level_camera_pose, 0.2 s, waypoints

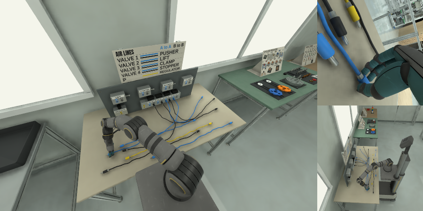R -325 745 266, -26 94 -21, 41 -9 -91, 13, tips 12 25 105, 20 51 105, 5 51 105. Base. Camera 759, 0 72 69, 100 0 0
R419686316474594479541491409013t500500500i500500500m500500500 B500500500

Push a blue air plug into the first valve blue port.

R419686316474594479541491409000t502519493i498493497m500492496
